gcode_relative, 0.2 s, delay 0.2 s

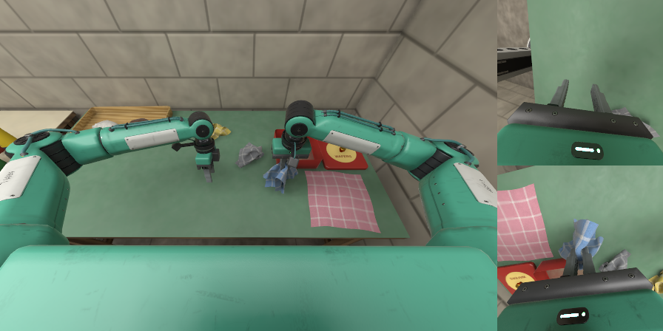R 469 -129 178, 0 0 -100, 0 100 0, 10. L 475 151 111, -26 0 -96, 96 0 -26, 45. Base. Head 0 54. Camera 128 0 661, 58 0 -81, 0 -100 0

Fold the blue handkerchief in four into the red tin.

T1 G91 G1 X21.8 Y-17.0 Z7.5 A0.1 B-0.3 C0.0 S5.2
